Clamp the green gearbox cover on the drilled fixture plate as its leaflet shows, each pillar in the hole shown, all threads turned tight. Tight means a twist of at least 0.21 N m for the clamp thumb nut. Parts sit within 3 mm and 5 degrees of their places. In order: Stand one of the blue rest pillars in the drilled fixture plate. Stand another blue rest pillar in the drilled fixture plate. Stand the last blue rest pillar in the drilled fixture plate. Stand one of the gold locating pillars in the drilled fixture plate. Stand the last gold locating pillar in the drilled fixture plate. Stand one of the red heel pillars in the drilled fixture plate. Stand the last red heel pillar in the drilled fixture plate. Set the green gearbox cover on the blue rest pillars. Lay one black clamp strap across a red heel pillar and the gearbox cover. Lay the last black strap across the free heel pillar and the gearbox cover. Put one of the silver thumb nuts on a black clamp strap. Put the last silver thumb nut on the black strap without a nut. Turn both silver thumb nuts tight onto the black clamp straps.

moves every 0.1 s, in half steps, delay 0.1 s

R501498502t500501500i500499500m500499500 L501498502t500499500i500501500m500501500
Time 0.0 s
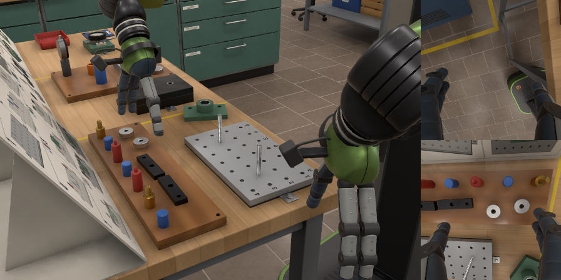C529 R460600447497599488446508584126t500425646i512574647m488574647e528534509 L532600360491599494488505599126t500575645i512426647m488426647e599530408

R503494501t500509500i500491500m500491500 L501494502t500491500i500509500m500509500
R506486501498500501500t500512500i500488500m500488500 L500484504499500503500t500488500i500512500m500512500
R514478500497500507500t500511500i500489500m500489500 L491476512495500508500t500489500i500511500m500511500
R529472501492500514500t500510499i500490499m500490499 L479468527492498517500t500489500i500511500m500511500
R552472501488502522500t500511500i500489500m500489500 L464468548489498523500t500489500i500511500m500511500
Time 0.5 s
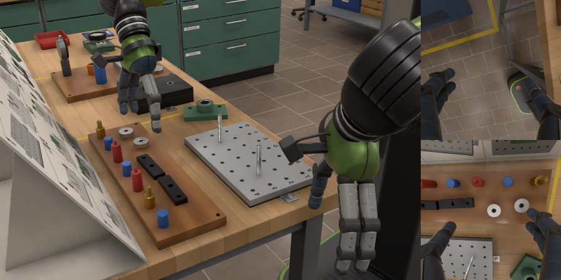C529 R460599447496599488446509584108t500436646i512562647m488562647e529534510 L532599361489599493488506599109t500564646i512438647m488438647e600530409

R575476500480502529500t500511500i500489500m500489500 L448470568488496531500t500489500i500511500m500511500
R597480501479502530500t500512500i500488500m500488500 L432476584491498531500t500489500i500511500m500511500
R610484500479500530500t500511500i500489500m500489500 L420480592495496529500t500489500i500511500m500511500
R618486497481500523500t500511500i500489500m500489500 L415482595503498524500t500489500i500511500m500511500
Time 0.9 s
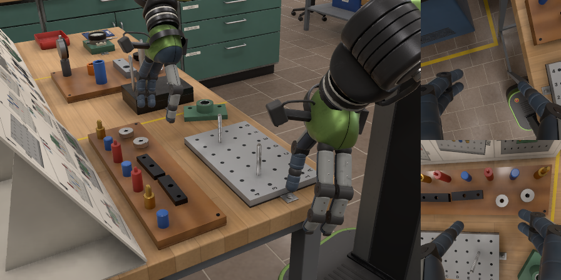C529 R471594447482596479446508584082t500450646i512549647m488549647e546540518 L523594370475596486485510598083t500551646i512450647m488450647e605535418

R623488497484500517500t500511500i500488500m500488500 L411482595509498518500t500489500i500511500m500511500
R626488495487500510500t500512500i500488500m500488500 L417486587512498511500t500489500i500512500m500512500
R626488495493500507500t500512500i500488500m500488500 L427492576513498506500t500488500i500512500m500512500
R626488495497500507500t500512500i500488500m500488500 L449500558t500488500i500512500m500512500
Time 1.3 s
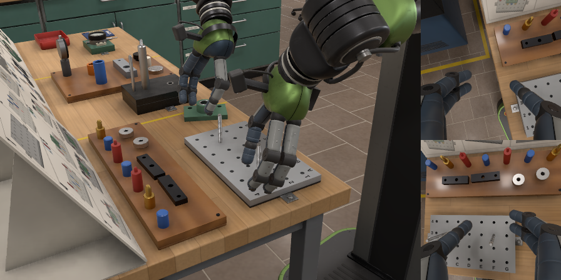C529 R491592446471591470445510583055t500463646i512535647m488535647e566541530 L508591386464593488482505598057t500537646i512464647m488464647e603535423

R626490495504502510500t500504499i500497499m500497499 L469506538508500502500t500498499i500502499m500502499
R616494497507502512500t500513496i500490497m500490497 L486506518t500490497i500508498m500508498
R598498495508502514500t500504499i500497499m500497499 Lt500495500i500505500m500505500
R571502496506502510500t500512497i500490498m500490498 Lt500492498i500506499m500506499
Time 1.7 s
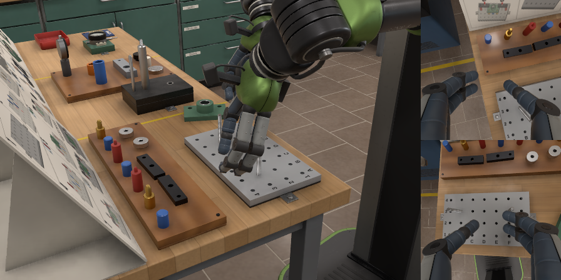C529 R512591445466590472445506584034t500474645i512525646m488525646e574538544 L501591394463593493482500598038t500528645i512473646m488473646e599534423

R545508496503502508500t500498502i500500502m500500502 Lt500484495i500513497m500513497
R523508500t500505499i500496500m500496500 Lt500498500i500502500m500502500
Rt500495502i500503501m500503501 Lt500492498i500507499m500507499
R504500502500500500500 Lt500509503i500495502m500495502
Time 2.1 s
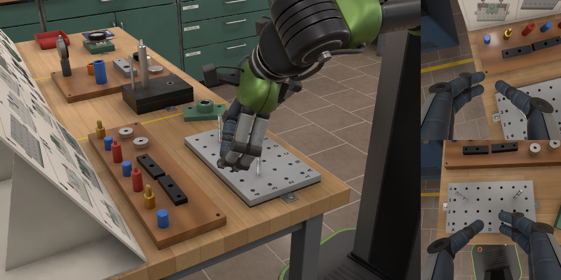C529 R521591444461588475446500584023t500480644i512520646m488520646e572537551 L501592394463593493482500598014t500514642i512483645m488483645e599534423

hold
hold
hold
hold
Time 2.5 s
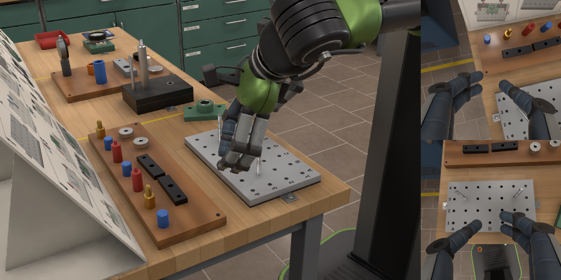C529 R521592445461588475446500584028t500477645i512522646m488522646e572537551 L501592394463593493482500598026t500522645i512479646m488479646e599534423

hold
L502498503
R503498501
hold
L503498501
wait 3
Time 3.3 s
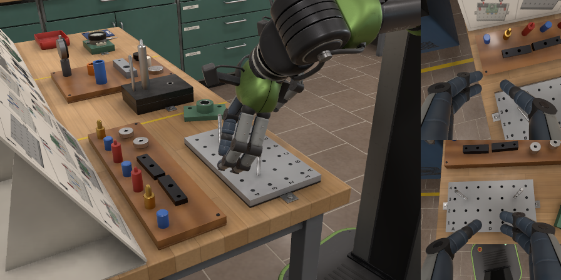C529 R521591445461588475446500584028t500477645i512522646m488522646e572537551 L501592394463593493482500598028t500523645i512479646m488479646e599534423

B500499500
B501493502
B503483505
B506471508
B508460511
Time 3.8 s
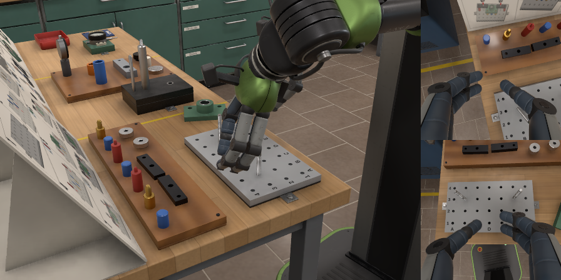C529 R520591445460588475446500584028t500477645i512522646m488522646e570537553 L500591395463593494481499598028t500523645i512479646m488479646e598534425

B510451513
B512444515
B513438517
B514435518
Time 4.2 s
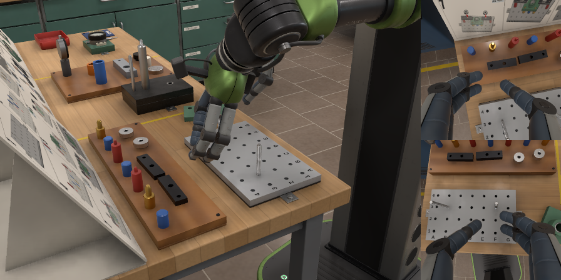C529 R506592455462588473443500582028t500477645i512522646m488522646e553537563 L488591404463593492478500597028t500523645i512479646m488479646e585534437

B514435518
B513438517
B512442516
B511448514
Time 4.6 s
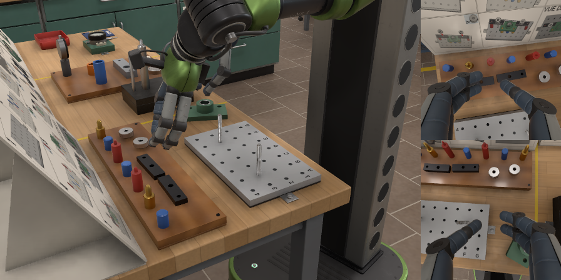C529 R487592466463588471439500579028t500477645i512522646m488522646e528537577 L471592414464593490473500596028t500523645i512479646m488479646e567534452

B509456512
B507466510
B504477507
B502489503
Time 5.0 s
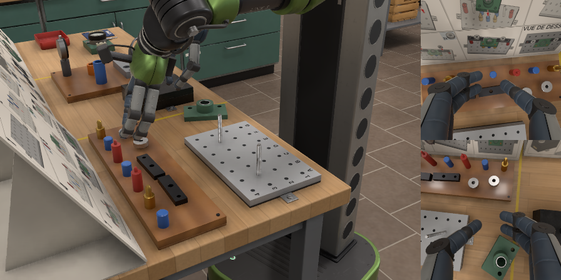C529 R473592474464588470436501577028t500477645i512522646m488522646e510537586 L459592421465593489469500595028t500523645i512479646m488479646e554534463

hold
hold
hold
hold
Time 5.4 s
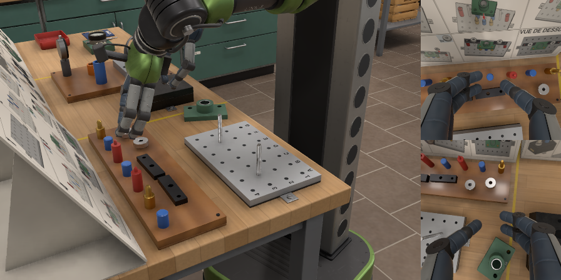C529 R472591475464588470435500576028t500477645i512522646m488522646e507537587 L458591422464593489469500595028t500523645i512479646m488479646e552534464

hold
hold
hold
hold
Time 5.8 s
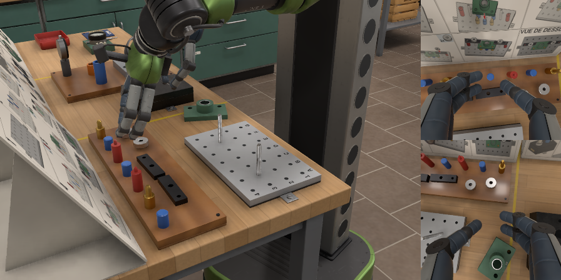C529 R471592475464588470436500576028t500477645i512522646m488522646e508537587 L458592422464593489469500595028t500523645i512479646m488479646e552534464

hold
R497500495502496499500 L503512501
R488504489503488498500 L500526500
R474508476506478499500 L497546499
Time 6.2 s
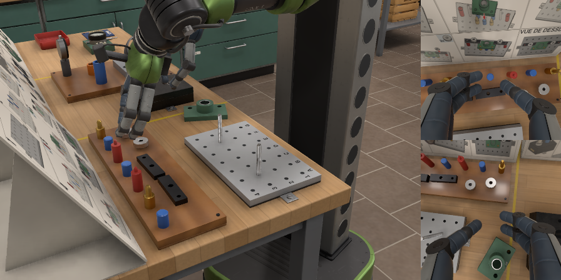C529 R471592475465588470435500576028t500477645i512522646m488522646e508537587 L458592422464593489469500595028t500523645i512479646m488479646e552534464

R464512466508466497500 L496558500
R453514454510458496500 L497556499
R447516448511450495500 L498542501
R445518445510448496500 L501522502
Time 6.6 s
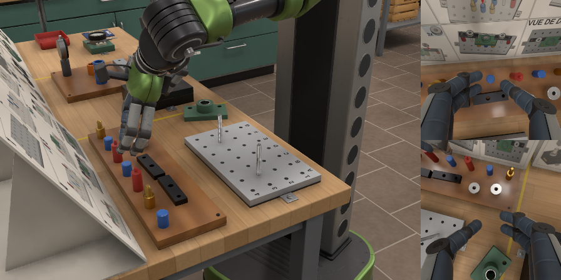C529 R466594469471590468423498564028t500477645i512522646m488522646e506539576 L457601422465593489469500595028t500523645i512479646m488479646e550533463

R442518444508446495500 L501510502
R442518444507446496500
R442516444504446495500
R443516446502446496500
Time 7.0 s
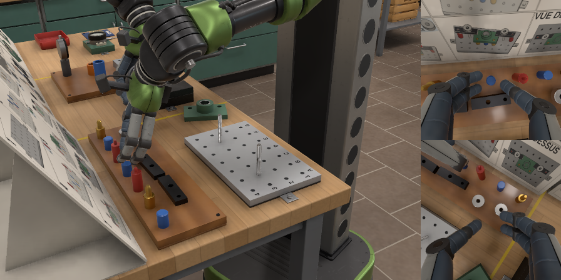C529 R456597460484592465407498537028t500477645i512522646m488522646e497541558 L457604422464593489469500595028t500523645i512479646m488479646e550533463

R444518448501448497500
R450520453501452497500
R460522462499460498500
R473518475500474500500
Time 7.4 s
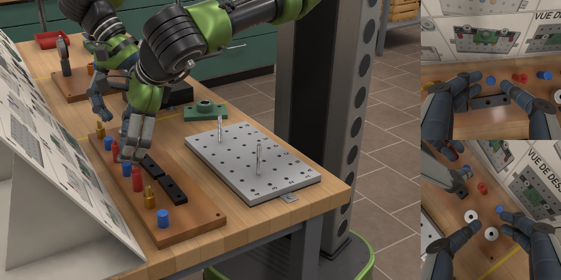C529 R447601450497593463400499507028t500477645i512522646m488522646e483537541 L457604422464593489469500595028t500523645i512479646m488479646e550533463

R486514485500484500500 L504498502
R495508496
hold
R501500502
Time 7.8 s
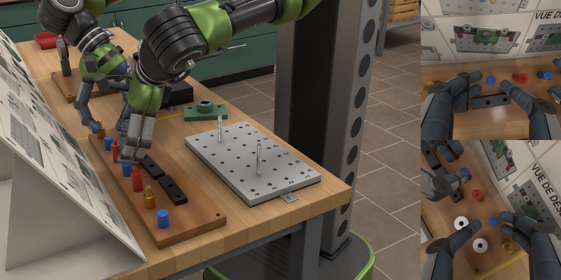C529 R443604446502593463400500494028t500477645i512522646m488522646e477534533 L457604422464593489469500595028t500523645i512479646m488479646e550533463

hold
hold
L500504500
L499512503
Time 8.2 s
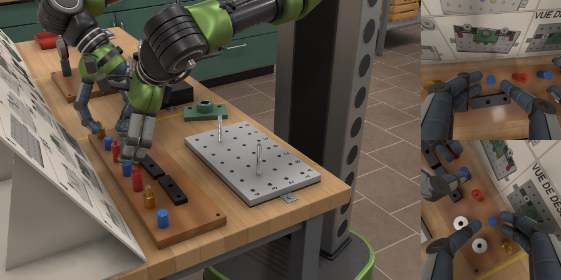C529 R443604447502593463400500494028t500477645i512522646m488522646e477534533 L457604422464593489469500595028t500523645i512479646m488479646e550533463

L499526503
L498534504498498501500
L499534503
L499526503
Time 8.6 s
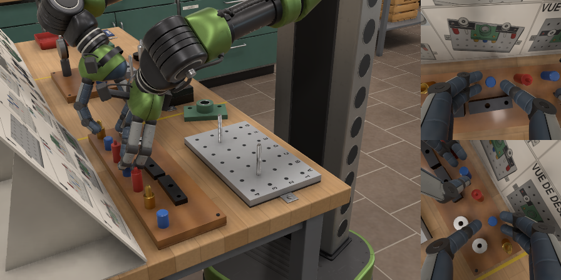C529 R443604447502593463400500494028t500477645i512522646m488522646e477534533 L457609422464593488468500595028t500523645i512479646m488479646e549533462

L499514503
hold
hold
hold
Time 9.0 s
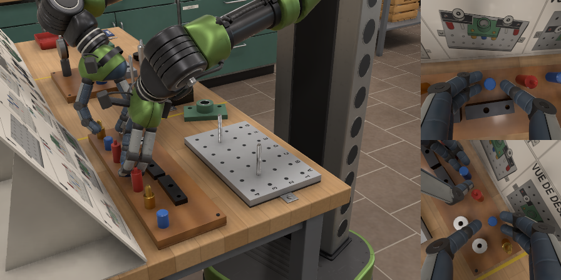C529 R443604447502593463400500494028t500477645i512522646m488522646e477534533 L456611422464593488468500595028t500523645i512479646m488479646e548532462

Lt500497500i500504500m500504500
Lt500496500
Li500505500m500505500
Lt500496500i500505500m500505500
Lt500496500i500505500m500505500
Li500505500m500505500
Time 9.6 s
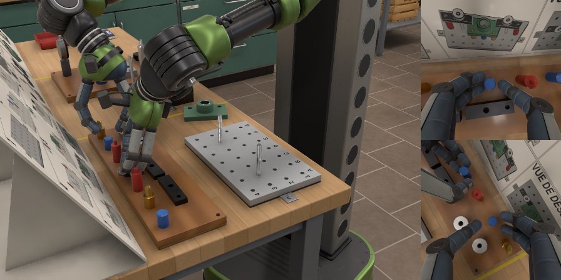C529 R443604447502593463400500494028t500477645i512522646m488522646e477534533 L456611422464593488468500595019t500519645i512484646m488484646e548532462

Lt500496500i500505500m500505500
Li500505500m500505500
Lt500499500i500501500m500501500
Lt500498499i500502499m500502499
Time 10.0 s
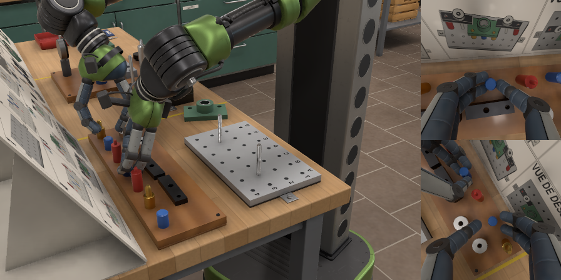C529 R443604447502593463400500494028t500477645i512522646m488522646e477534533 L456611422464593488468500595011t500516645i512488647m488488647e548532462

hold
L503494501t500496499i500504499m500504499
L503486501m500504499
L503474501
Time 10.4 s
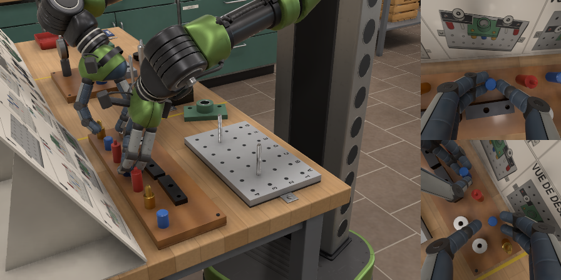C529 R443604446502593463400500494028t500477645i512522646m488522646e477534533 L456611422464593488468500595011t500516645i512488647m488488647e548532462

L504462502
L511454507500502500500
L526452512500504500500
L550454523502508499500
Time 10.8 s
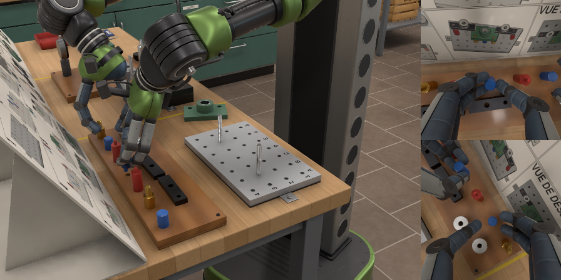C529 R443604446502593463400500494028t500477645i512522646m488522646e477534533 L457606422464593488468500595010t500515645i512489647m488489647e550533463

L574460532502512499500
L596466541500516500500
L608470546500518500500
L616472550500518500500
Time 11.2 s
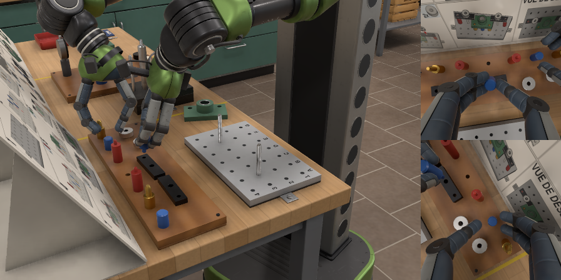C529 R443604447502593463400500494028t500477645i512522646m488522646e477534533 L467599427464593490474500597010t500515645i512489647m488489647e559537469

L616474550501518497500
L617476552501520497500
L613478550500520500500
L600490544500518500500
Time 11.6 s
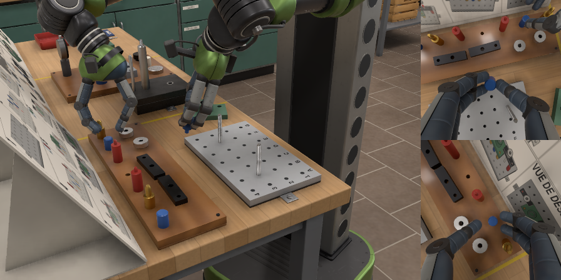C529 R443604447502593463400500494028t500477645i512522646m488522646e477534533 L487594435463593494484500599010t500515645i512489647m488489647e574541480

L584504537500514500500
L558526525
L536544516502506499500
L517556508
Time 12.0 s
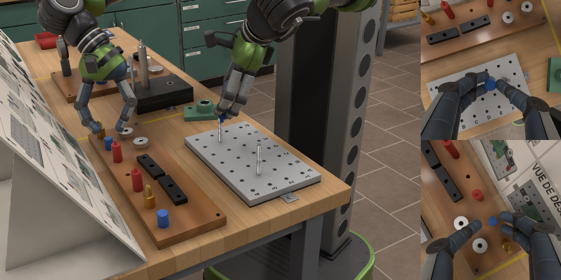C529 R443604447502593463400500494028t500477645i512522646m488522646e477534533 L502594442462593497493500600010t500515645i512489647m488489647e583541489

L508556505
L502546503
L501532502
hold
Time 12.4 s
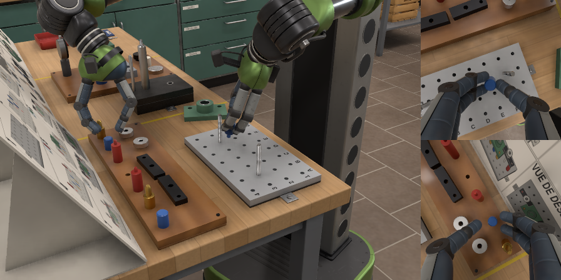C529 R443604446502593463400500494028t500477645i512522646m488522646e477534533 L504603443463593499495499600010t500515645i512489647m488489647e583541489

L501506502
hold
hold
hold
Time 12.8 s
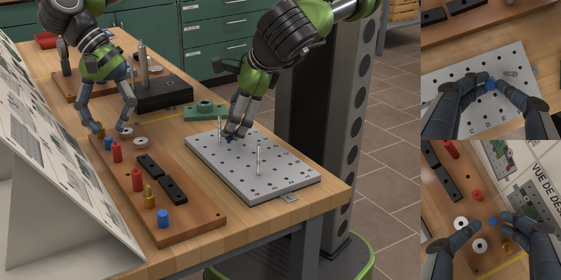C529 R443604447502593463400500494028t500477645i512522646m488522646e477534533 L504606443463593499495499600010t500515645i512489647m488489647e583541489

R501506502 L501500502498500497500
R501514502 L499500503497500495500
R501528502 L498502501495500489500
R499534503 L496504500495498484500
R499534503 L496508500494498483500
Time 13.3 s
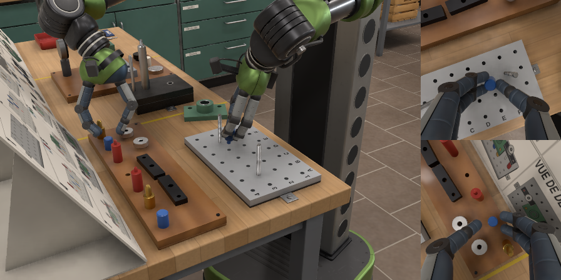C529 R443606447502593463400500494028t500477645i512522646m488522646e476534532 L503606443465594497495501600010t500515645i512489647m488489647e583541489

R499526503 L494510501495500484500
R501516502 L496514500497500488500
L498516501499500491500
L501516502500500496500
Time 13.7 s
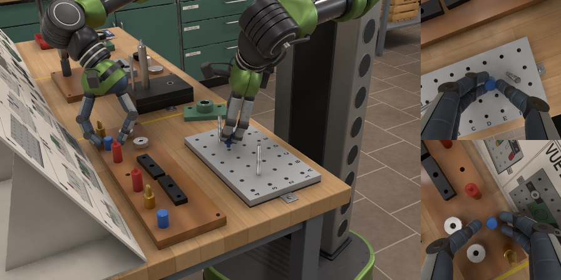C529 R443611447502593463400500494028t500477645i512522646m488522646e475533531 L502608443474597494495504600010t500515645i512489647m488489647e581541486

L503516501
Rm500500501 L501512502
L501510502
hold
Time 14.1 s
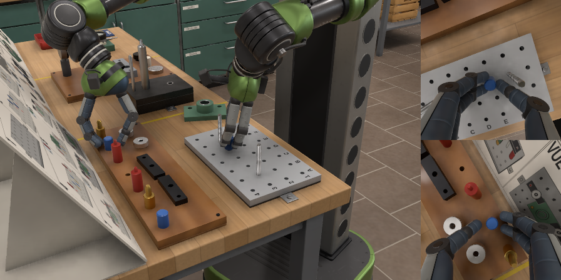C529 R443611447502593463400500494028t500477645i512522646m488522646e475533531 L503611443477597494495505600010t500515645i512489647m488489647e580541486

hold
hold
Rt500504500i500497500m500496500 Lt500498499i500502499m500502499
Rt500505500i500496500m500495500 Lt500499500i500501500m500501500
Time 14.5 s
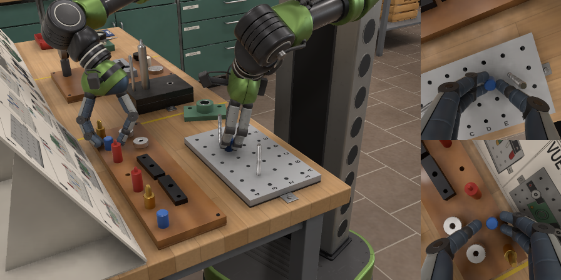C529 R443611447502593463400500494028t500477645i512522646m488522647e475533531 L502612443476597494495505600010t500515645i512489647m488489647e580541485

Rm500495500 Lt500501500i500499500m500499500
Rt500505500i500496501m500495500 Lt500502500i500498500m500498500
Rt500505500i500496501m500495500 Lt500504500i500496500m500496500
Rt500505500i500496500m500495500 Lt500505500i500495500m500495500
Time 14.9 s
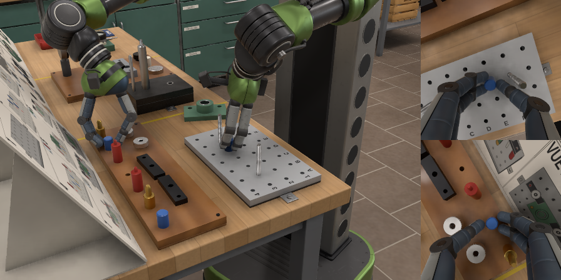C529 R443611447502593463400500494019t500482645i512518646m488518647e475533531 L503612443476597494495505600012t500517646i512488647m488488647e580541485

Rt500505500i500494500m500495500 Li500493500m500493500
Rt500500501i500494500m500495500 Lt500501500m500495500
Rt500499500i500499500m500494500
Rt500503499i500497499m500499500
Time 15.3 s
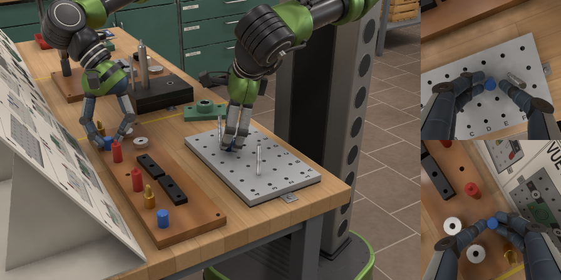C529 R443611447502593463400500494011t500486646i512515648m488514647e475533531 L503612443476597494495505600023t500521646i512481647m488481647e580541485

Rt500506498i500497498m500499499
L503492501
Ri500496499 L503484501
Rm500498499 L501472502i500501499
